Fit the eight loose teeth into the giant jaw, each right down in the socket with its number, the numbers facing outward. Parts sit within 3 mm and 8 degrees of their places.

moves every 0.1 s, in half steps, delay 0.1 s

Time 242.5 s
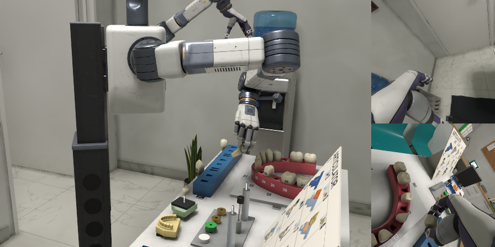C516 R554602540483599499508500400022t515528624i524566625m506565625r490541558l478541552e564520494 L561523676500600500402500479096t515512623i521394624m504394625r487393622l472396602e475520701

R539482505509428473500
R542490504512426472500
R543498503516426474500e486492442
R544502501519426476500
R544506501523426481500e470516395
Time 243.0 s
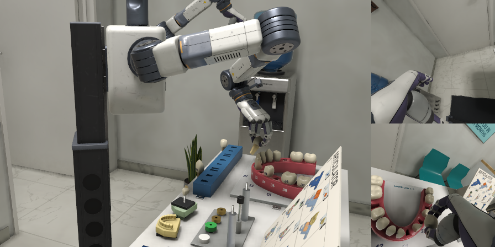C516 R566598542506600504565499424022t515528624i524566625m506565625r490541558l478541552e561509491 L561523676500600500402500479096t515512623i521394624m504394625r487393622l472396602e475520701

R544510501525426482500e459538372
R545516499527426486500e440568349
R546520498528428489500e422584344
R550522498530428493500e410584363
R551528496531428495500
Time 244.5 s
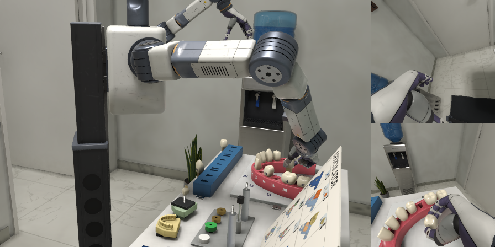C516 R593618545463578551579497562022t515528624i524566625m506565625r490541558l478541552e553524465 L561523676500600500402500479096t515512623i521394624m504394625r487393622l472396602e475520701

R500500500
R500502500
R501508498
R500512500502502501500
R500516500
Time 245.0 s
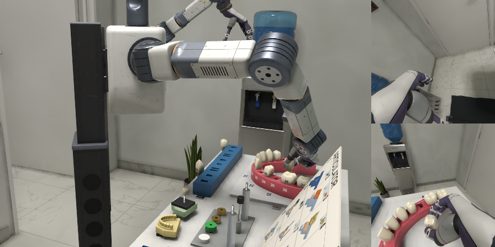C516 R593618545464578551579497561022t515528624i524566625m506565625r490541558l478541552e553524464 L561523676500600500402500479096t515512623i521394624m504394625r487393622l472396602e475520701

R500516500
hold
R500504500
hold
hold
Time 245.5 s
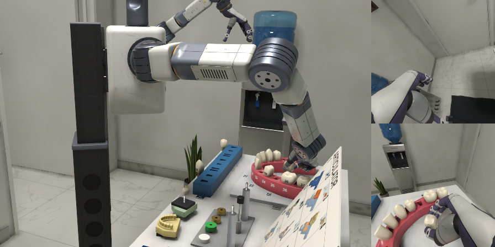C516 R593621545464577552579497561022t516528624i524566625m506565625r490541558l478541552e553527465 L561523676500600500402500479096t515512623i521394624m504394625r487393622l472396602e475520701

Rt500505499m500498499r500501500
Rt500502500i500499500m500499500
Rt500499500i500501500m500501500r500499500
Rt500497500i500503500m500503500r500499500
Rt500495500i500505500m500505500
Rt500490500i500510500m500511500r500500503l500498502
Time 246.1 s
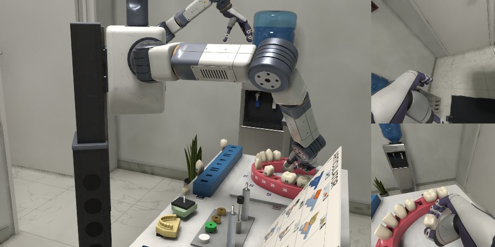C516 R593621545464578552579497561027t516526624i524568626m507567625r490541558l478541552e553527464 L561523676500600500402500479096t515512623i521394624m504394625r487393622l472396602e475520701

Rt500492500i500508500m500509500r500500504l500499505
Rt499495500r500499503
Rr500500502l501499503
Rr500500502l501499502
Rl500500502
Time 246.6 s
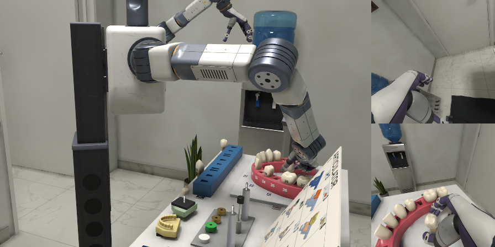C516 R593621545464578552580497561045t515517624i524577626m507577625r491541562l479539557e553527464 L561523676500600500402500479096t515512623i521394624m504394625r487393622l472396602e475520701

R500498500r499500502
R500490500r499500502l500500501
R500470500r500500502
R500450500498502499500
R497442501491520495500
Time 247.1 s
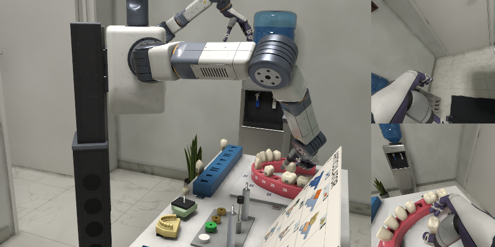C516 R593618545464578552580497560045t515517624i524577626m507577625r490541565l478539559e553525464 L561523676500600500402500479096t515512623i521394624m504394625r487393622l472396602e475520701

R496444502485540491500t500501500i499498500m500499500
R491460504480554490500i499499500
R490478501475560492500i500499500
R493492500470566496500
R497494501469572497500e513542510
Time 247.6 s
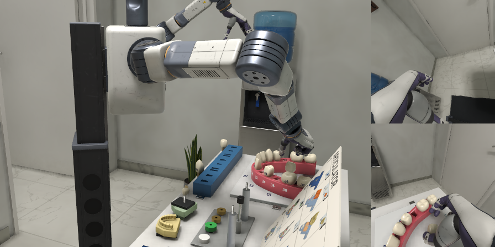C516 R592608545489587548596498527043t515517624i524576626m507576625r490541565l478539559e544523453 L561522676500600500402500479096t515512623i521394624m504394625r487393622l472396602e475520701

R498494503468576499500e536540541
R499498506467578504500
R498502508467576508500
R500506507468574511500
R502510508469574516500
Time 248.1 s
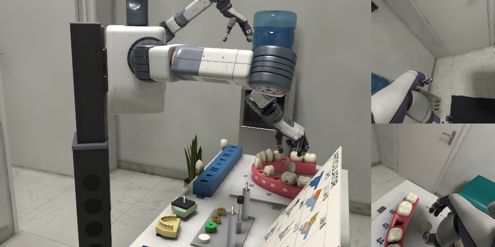C516 R592607545509597523593499464043t515518624i524576626m507576625r490541565l478539559e553530464 L561523676500600500402500479096t515512623i521394624m504394625r487393622l472396602e475520701

R502512508472574518500e548500618 Le500500500
R503518507479564520500e535500601
R502524504483550516500
R502520501491530511500
hold
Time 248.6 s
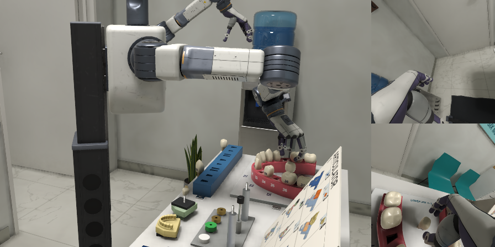C516 R592611546501600501563500423043t515518624i524576626m507576625r490541565l478539559e563531488 L561523676500600500402500479096t515512623i521394624m504394625r487393622l472396602e475520701

hold
hold
hold
hold
hold
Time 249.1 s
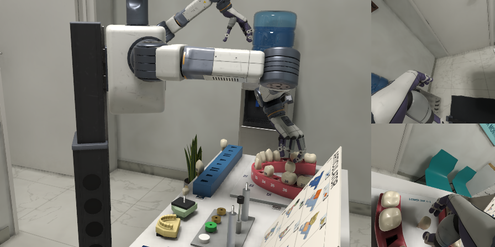C516 R592612546500600500561500421043t515518624i524576626m507576625r490541565l478539559e564532491 L561523676500600500402500479096t515512623i521394624m504394625r487393622l472396602e475520701

hold
hold
R504492498498496499500
R508486495498490499500
R506494494
R503510495500494500500
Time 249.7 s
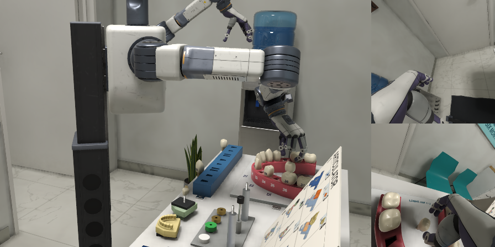C516 R593610545501600500564499423043t515518624i524576626m507576625r490541565l478539559e564531490 L561523676500600500402500479096t515512623i521394624m504394625r487393622l472396602e475520701

R501514498
hold
hold
hold
hold
R500518500502502501500
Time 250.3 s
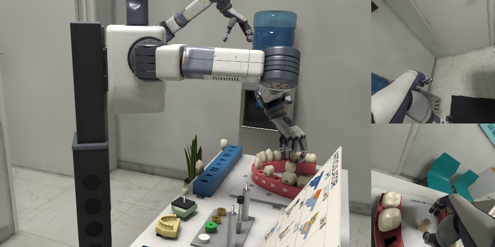C516 R594612545501600500565499424043t515518624i524576626m507576625r490541565l478539559e564532489 L561523676500600500402500479096t515512623i521394624m504394625r487393622l472396602e475520701

R500536500t500505500i500494500m500495500
R498544499
R500538500t500505500i500494500m500495500
R501524498t500504500i500494500m500495500
Rt500504500i500494500m500495500
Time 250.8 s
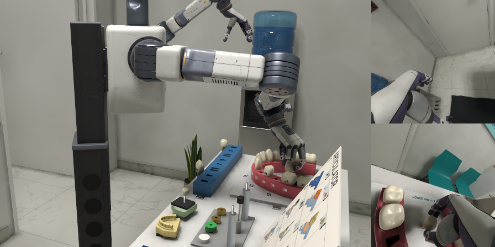C516 R594620545500600500565500424032t515523624i524569626m507570625r490541565l478539559e564536491 L561523676500600500402500479096t515512623i521394624m504394625r487393622l472396602e475520701

Rt500504500i500494500m500495500
Rt500502499i499498499m500499499
R500500500499500502500t501507499i499497499m500498499r500500499l500501499
Rt501509498r500500497l501500497
Ri500496499m500497499l501501497
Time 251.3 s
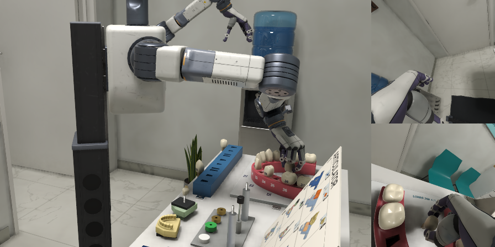C516 R594620545499600500565500424028t515524624i524566626m507567625r490541565l478539559e564536491 L561523676500600500402500479096t515512623i521394624m504394625r487393622l472396602e475520701

R500488504500504500500i499495499r500500497
R500466512500512500500r500500497l500500498
R503444530501528498500l500500498
R504432554501550498500r500500497l500500498
R503438572500568500500e512470599
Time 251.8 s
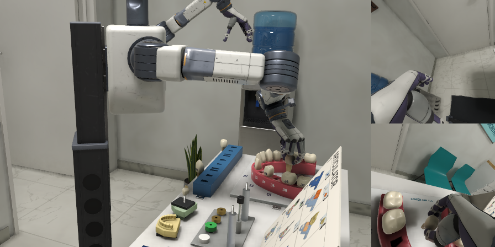C516 R594613548500600500555500416027t515524624i524566626m507567625r490541560l479540554e564534493 L561523676500600500402500479096t515512623i521394624m504394625r487393622l472396602e475520701

R503448579502574501500r499501498l500501498e508460617 Le500500500
R503470568500566500500e500474603
R502494550500550500500
R501508529500532500500
R502508513
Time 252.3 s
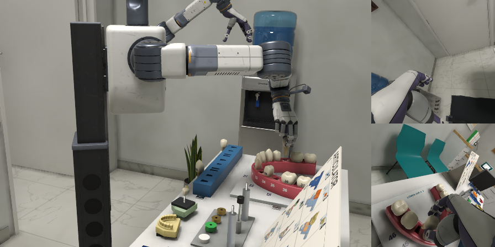C516 R595605564501600500505500400027t515524624i524566626m507567625r490541558l478541552e566530516 L561523676500600500402500479096t515512623i521394624m504394625r487393622l472396602e475520701

hold
hold
hold
R499504502500492500500
R501506503498486499500
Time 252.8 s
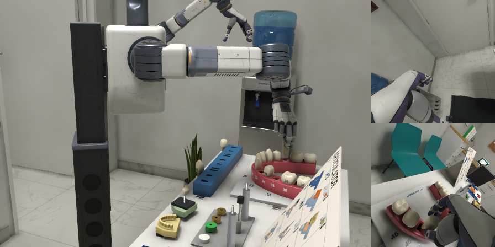C516 R595606565501600501502501400027t515524624i524566626m507567625r490541558l478541552e565531519 L561523676500600500402500479096t515512623i521394624m504394625r487393622l472396602e475520701

R501508503498482496500
R501508503498486496500
R499508502499490497500
R498508499
R501508498
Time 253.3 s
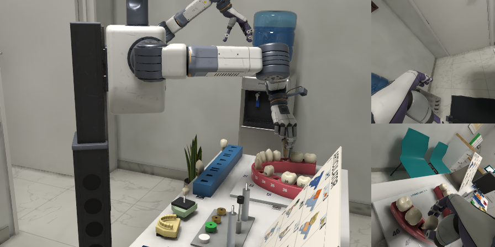C516 R595608566503600500513499401027t515524624i524566626m507567625r490541558l478541552e565531519 L561523676500600500402500479096t515512623i521394624m504394625r487393622l472396602e475520701

R501510498
R500512500
R499516502
R500522500
R500528500
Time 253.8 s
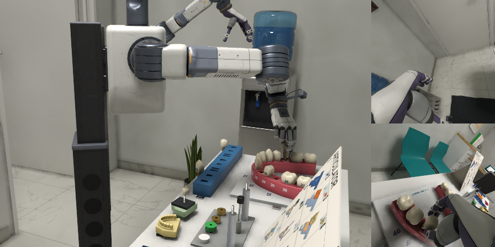C516 R595611565503600500513499401027t515524624i524566626m507567625r490541558l478541552e565532519 L561523676500600500402500479096t515512623i521394624m504394625r487393622l472396602e475520701

R499530497
R500530500
R500526500t499507499i500495499r500501499
R500520500
hold
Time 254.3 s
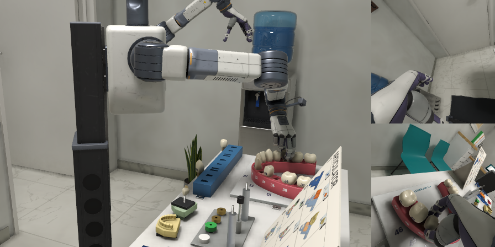C516 R595618565503600500513499401027t515524624i524566626m507567625r490542557l478541552e565537521 L561523676500600500402500479096t515512623i521394624m504394625r487393622l472396602e475520701

hold
hold
R500504500t500504499i500498499m500498499
Rt500499500i500499500m500499500
R500500500t500498500i500502500m500502500
R500492500t500496500i500504500m500505500
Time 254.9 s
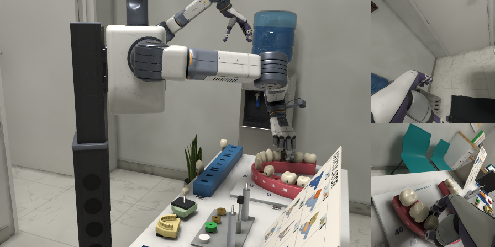C516 R595618565503600500513499401029t515523624i525566626m507568625r490542557l478541552e565537521 L561523676500600500402500479096t515512623i521394624m504394625r487393622l472396602e475520701

R499478502t500494500i500510500m500507500r500500502l500500502
R500464500t500497500i499507500m500505500
R502452501r500498506l501499505
R500446500t500501500i500500499l501499504
R500446500r500500503l500500503
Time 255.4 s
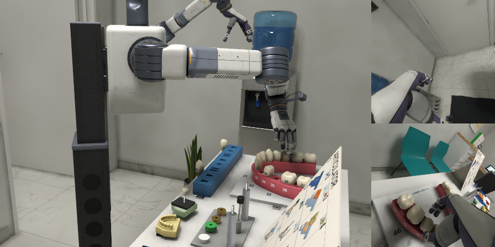C516 R595611565503600500513499401041t515518624i524575626m507574625r490541562l479540556e565534520 L561523676500600500402500479096t515512623i521394624m504394625r487393622l472396602e475520701

R500454500r500500502l500500502
R500472500r500500502
R500488500
Rr500500501l500499501
hold
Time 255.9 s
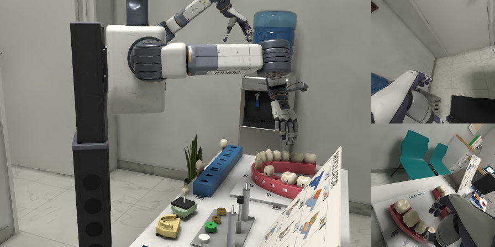C516 R595603565503600500513499401040t515519624i524575625m507575625r490540565l478539559e565529518 L561523676500600500402500479096t515512623i521394624m504394625r487393622l472396602e475520701

Rr500500501
Rl501500500 B500501497
B502504490
B506509479
B510514467
B512519456
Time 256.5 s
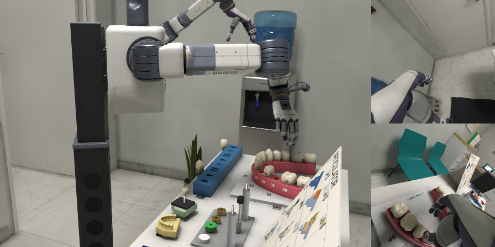C516 R595603562503600500509499400040t515519624i524575625m507575625r490540566l479539560e565528517 L566522674500600500401500483096t515512623i521394624m504394625r487393622l472396602e480520702

B514523447
B516528438
B516532430
B516536425
B515538422
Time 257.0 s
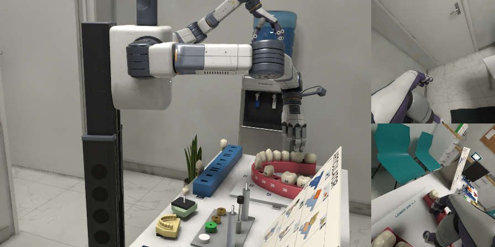C516 R598603546503600499487499401040t515519624i524575625m507575625r490540566l479539560e559528508 L594523661500600500400500505096t515512623i521394624m504394625r487393622l472396602e513520708

B513541419
B510542419
B508541421
B506539424
B503537428
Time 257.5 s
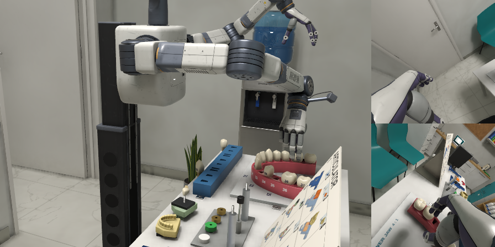C516 R591603528502600498459499409040t515519624i524575625m507575625r490540566l479539560e543528503 L621523640500600500406500534096t515512623i521394624m504394625r487393622l472396602e558520707

B500534435
B499529443
B498524452
B498519462
B498513473
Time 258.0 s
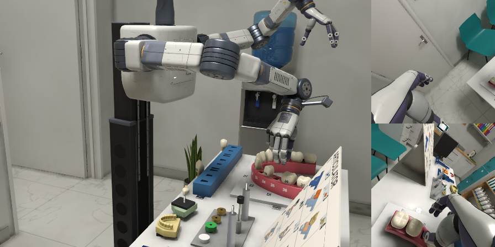C516 R579603517502600498440499420040t515519624i524575625m507575625r490540566l479539560e526528503 L633523620500600500415500553096t515512623i521394624m504394625r487393622l472396602e587520699

B498507484
hold
hold
hold
hold
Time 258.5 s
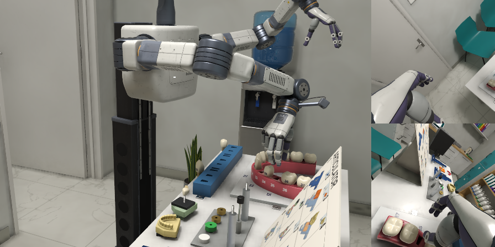C516 R576603515502600498437499422040t515519624i524575625m507575625r490540566l479539560e522528504 L633522616500600500417500556096t515512623i521394624m504394625r487393622l472396602e593520696

hold
hold
hold
hold
hold
R494502517500480500500t500499500i500501500m500501500
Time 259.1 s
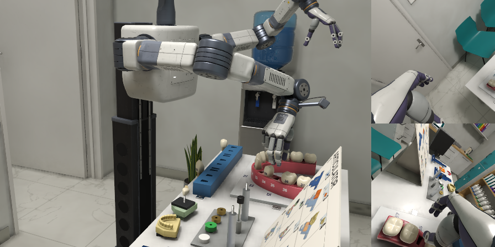C516 R576603516502600498437499422040t515519624i524575625m507575625r490540566l479539560e522529504 L634523616500600500417500556096t515512623i521394624m504394625r487393622l472396602e593520696

R487502537502456501500
R482502552501438503500
R480502560502430504500
R479504565501424505500
R479504565500424504500
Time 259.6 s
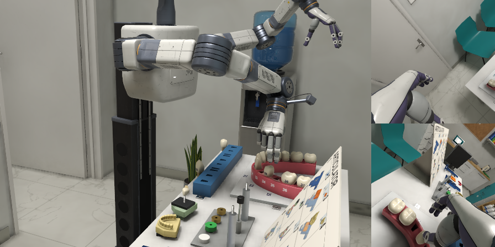C516 R573604525501600499469499405042t515518624i524575625m507575625r490540566l479539560e521525503 L634523616500600500417500556096t515512623i521394624m504394625r487393622l472396602e593520696

R478506564500422504500
R479504565501424503500
R478504564501424503500
R479504565500424504500
R479504565498424503500e496498495
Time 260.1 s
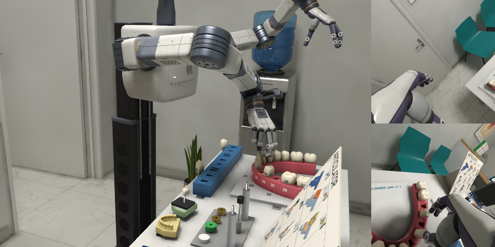C516 R568605540498600498534499406042t515518624i524575625m507575625r490540566l479539560e520520503 L634523616500600500417500556096t515512623i521394624m504394625r487393622l472396602e593520696

R479506565498424503500e494512491
R478506564498426503500e494508491
R478506564498424503500
R478504564497424501500e494502494
R478504566497424501500e491516485
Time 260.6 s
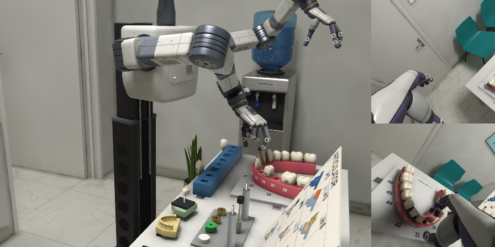C516 R563606556497600494584500446042t515518624i524575625m507575625r490540566l479539560e519520502 L634523616500600500417500556096t515512623i521394624m504394625r487393622l472396602e593520696

R477506565497424501500
R478506564497424501500
R478506564497424501500e496504495
R478506564497424501500e496510495
R478506564498424499500e494524491
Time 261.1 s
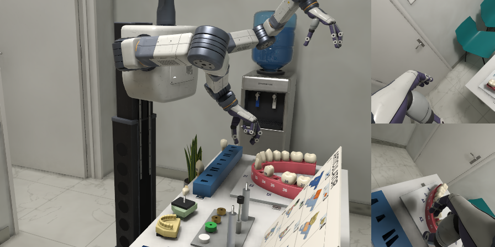C516 R557607572501600490600500509042t515518624i524575625m507575625r490540566l479539560e518521501 L634523616500600500417500556096t515512623i521394624m504394625r487393622l472396602e593520696

R478506564497424498500e501514498
R476508563498424499500e502520501
R478508564497424498500e509514508
R478508564498424499500e516500517
R478508564499424497500e530470539
